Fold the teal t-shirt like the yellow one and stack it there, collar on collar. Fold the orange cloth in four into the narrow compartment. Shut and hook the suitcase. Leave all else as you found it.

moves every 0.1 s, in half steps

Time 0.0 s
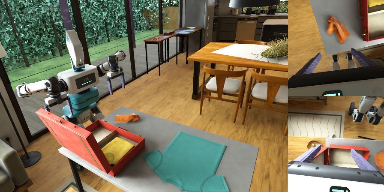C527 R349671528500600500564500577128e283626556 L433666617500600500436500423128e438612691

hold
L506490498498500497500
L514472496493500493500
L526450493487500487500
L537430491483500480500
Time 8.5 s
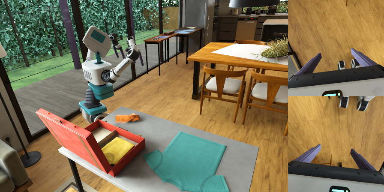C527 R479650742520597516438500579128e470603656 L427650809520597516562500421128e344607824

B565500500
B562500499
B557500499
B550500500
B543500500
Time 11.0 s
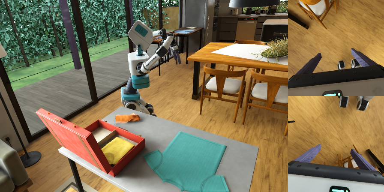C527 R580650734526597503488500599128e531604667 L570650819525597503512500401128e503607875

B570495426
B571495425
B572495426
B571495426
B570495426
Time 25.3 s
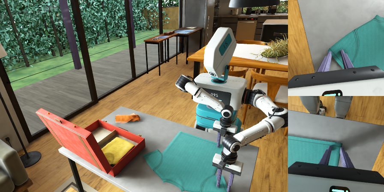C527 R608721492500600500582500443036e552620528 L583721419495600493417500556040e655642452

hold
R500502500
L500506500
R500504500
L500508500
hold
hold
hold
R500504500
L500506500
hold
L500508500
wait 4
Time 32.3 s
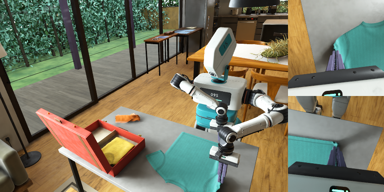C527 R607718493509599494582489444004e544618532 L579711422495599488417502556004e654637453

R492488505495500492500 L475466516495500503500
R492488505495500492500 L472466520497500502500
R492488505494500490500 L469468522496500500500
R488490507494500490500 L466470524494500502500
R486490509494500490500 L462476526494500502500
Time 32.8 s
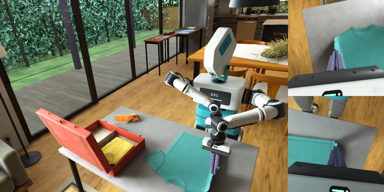C527 R604715494518598488581479445004e536616537 L571702428493598483417504556004e649632456

R488492510494500490500 L460478530495500503500
R488494510494500490500 L456482532495500503500
R485496510494500490500 L455488533494500502500
R485496510494500490500 L455496533494500502500e463488521
R488498510494500490500 L455500530493500504500
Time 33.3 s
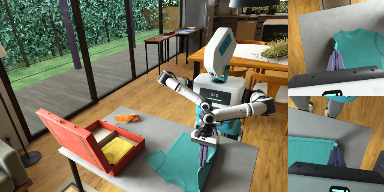C527 R600713497527594482578467447004e525616544 L558698437491597477417505555004e640629460

R488500510494500490500 L457504529493500504500
R486502509494500490500e472500527 L458510531494500502500
R486502509494500490500e474504526 L460516530494500502500
R488502507492500491500 L464518525495500503500
R491506508494500490500 L469522522495500503500
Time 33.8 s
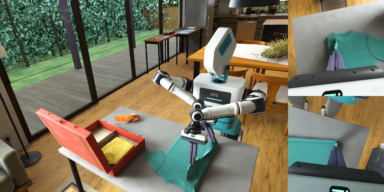C527 R597714499536590476574456449004e517618551 L547702444489595472417506555004e630629465

R493506507494500490500 L473524521495500503500
R492506505495500492500 L476526518494500502500
R493506504495500492500 L479526516496500500500
R495506503494502494500 L484526512497500502500
R497506502494502494500 L488526510497500502500
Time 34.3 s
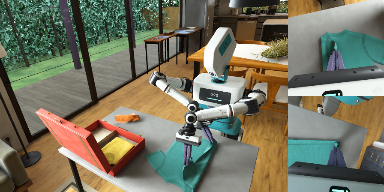C527 R595715501543586471570448452004e512621556 L541709449487594468416507554004e624632468

R497506502496500493500 L490524506497500502500
R497508502496500493500 L492522505497500502500
R498506501496500493500 L496520505496500500500
L499516503
R501502502499500498500 L498510501
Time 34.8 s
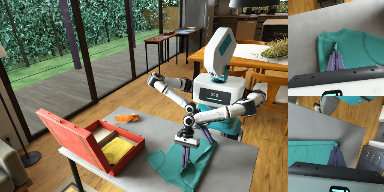C527 R595717501547582468568443453004e508624559 L540714450487593465416509554004e622635469

R500502500
hold
hold
hold
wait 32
R500504500505500508500 L498510501
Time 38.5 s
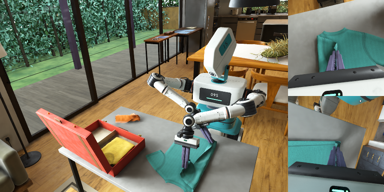C527 R595717501547582468568443453004e508624559 L540714450487593465416509554004e622635469

R500508500513500518500 L495518503
R502506499517500523500 L495518503
R500504500514500522500 L497514502
R500502500509500514500e528482477 L498508501
R500500500
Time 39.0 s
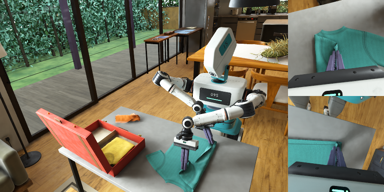C527 R595718501532592478576461448004e518618550 L539718450487593465416509554004e620637470

hold
hold
R500502500500500500518 L500500500500500500518
hold
hold
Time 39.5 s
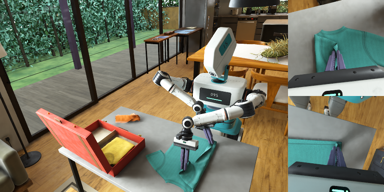C527 R594718501532592478576461448008e518618550 L539718450487593465416509554019e620637470

hold
hold
hold
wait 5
R495500503507500507500 L495500503
R488502507513500518500 L488500507501500502500
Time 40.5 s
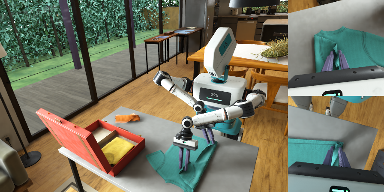C527 R594719502528594481577466446022e519618549 L538718451487593465416508554022e620637470

R486502511514498522500 L486500511502500503500
R486500511514498522500 L486500511
R486498511517500523500 L486500511501502502500
R486500511517500523500 L485500510501502502500
R485500510516500521500e541486479 L485500510502500503500
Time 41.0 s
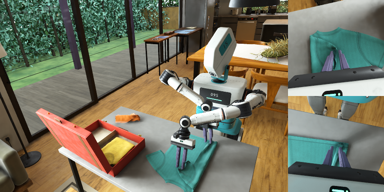C527 R590719505507600496583492444022e528614543 L534718454484593466416506555022e618638472

R485500510513500518500e536488482 L484500512
R485500510507500512500e516494492 L486500511501502502500
R485500510 L485500510501502502500
R486502511 L485502510502502503500
R486500511 L486500511
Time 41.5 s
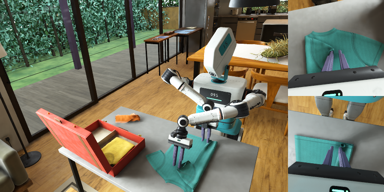C527 R585719508500600500583500444022e532612542 L530718457482593468417503556022e615640474

R485500510 L485500510501500502500
R485500510 L485500510501500502500
R486500511 L486500511501502502500
R488500510 L486500511502502503500
R492500505
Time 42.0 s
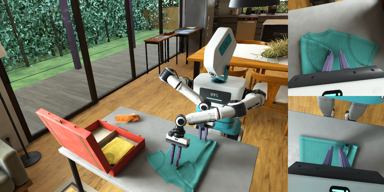C527 R582719510500600500583500444022e528612545 L526718459480593469417501556022e613641476

hold
L500500500
hold
R500500500500500500494 L500500500500500500514
R502498499 L503492501
R504492500500500500494 L506480501
R508484497500500500494 L510466505
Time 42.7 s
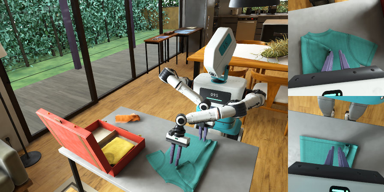C527 R582718510500600500583500444016e528612546 L526716460480593470417500556035e614640475

R511480495 L514452508
R516482492500500500497 L523450502
R521490489 L535456492502500499500
R525496487500500500497 L542462488505500497500
R524498485 L545466486505500497500
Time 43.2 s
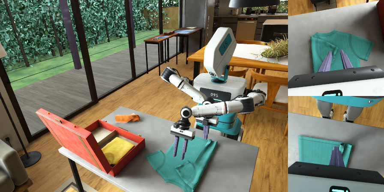C527 R587714508500600500583500444000e531611544 L534704459480594471417500556036e621631471

R524500485e524498485 L545466486505500497500
R524500485 L545464486504500495500e537472484
R524500485 L545464486504500495500e536472487
R524500485 L544466484505500497500
R523504488 L544466484505500497500
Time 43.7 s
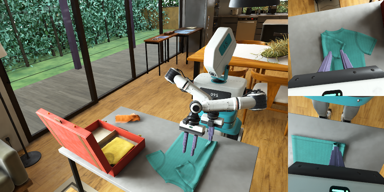C527 R593714504500600500583500444000e537611539 L546694455483595475418500557036e633624466

R521510489 L545466486
R515516490 L545466486502500496500
R509522492 L545464486504500495500
R507522496 L539470487505498497500
R505518497 L529478489503500498500
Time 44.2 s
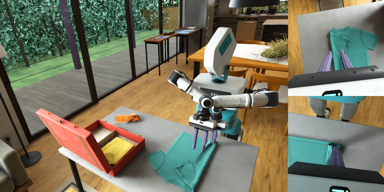C527 R597719501500600500583500444000e541614535 L559685451485596478417500556036e644620462

R502512499 L517486494
hold
R500500500
hold
hold
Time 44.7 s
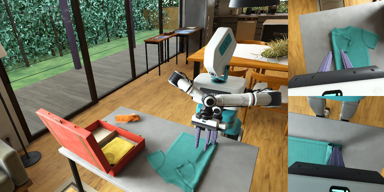C527 R598720501500600500583500444000e542615534 L561683451486597479418500557036e646620462

R497502502
R490504506
R485504510
R484502512
R486502511
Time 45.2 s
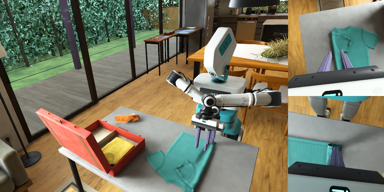C527 R595721503500600500583500444000e539614536 L561683451486597479418500557036e646620462

R486502511
R483500511
R483500511
R485502510
R486502511
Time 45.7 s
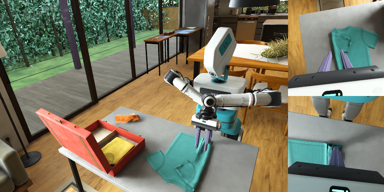C527 R590721506500600500583500444000e536614539 L561683451486597479418500557036e646620462

R486500511
R485500510e493492511
R485502510
R486502511
R486500511
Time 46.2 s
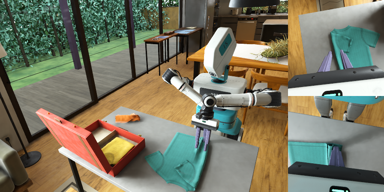C527 R586721509500600500583500444000e533612542 L561683451486597479418500557036e646620462

R485500510
R485502510
R485502510
R489500509
hold
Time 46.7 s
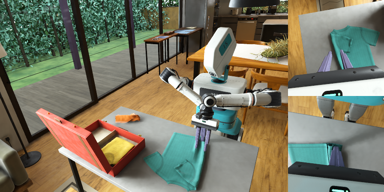C527 R583721511500600500583500444000e529612544 L561683451486597479418500557036e646620462

hold
hold
hold
R506502494
R511502491
R514500491
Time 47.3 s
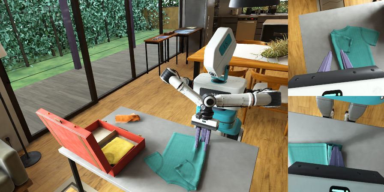C527 R584721510500600500583500444000e530612543 L561683451486597479418500557036e646620462

R514500491
R514502489
R514502489
R514502491
R514500491
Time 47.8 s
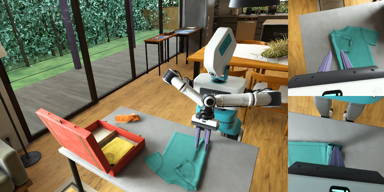C527 R588721508500600500583500444000e533613540 L561683451486597479418500557036e646620462

R515500490
R515502490
R514502489
R512500490e515498493
R512500490
